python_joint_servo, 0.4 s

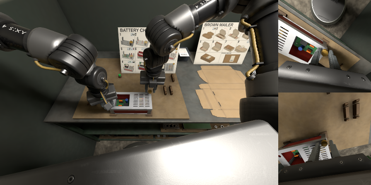R joints 120 17 -117 127 -59 13 -150, 412 -132 126, 0 0 -100, -23 -97 0, 31. L joints 112 12 -104 132 -69 9 -142, 367 94 114, 0 0 -100, -16 99 0, 27. Torso joints 719. Base. Head -11 55. Camera 121 -14 544, 56 -11 -82, -19 -98 0
right.servo_j([2.101, 0.293, -2.045, 2.214, -1.034, 0.233, -2.622])
right.gripper.move(0.031)
left.servo_j([1.951, 0.214, -1.818, 2.312, -1.200, 0.163, -2.473])
left.gripper.move(0.027)
torso.move(0.719)
base.move(0.000, 0.000, 0.000)
head.move(-0.192, 0.960)

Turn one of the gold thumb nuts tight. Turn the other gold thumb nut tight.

right.servo_j([2.076, 0.288, -2.056, 2.211, -1.030, 0.204, -2.611])
left.servo_j([1.955, 0.212, -1.824, 2.310, -1.197, 0.164, -1.476])
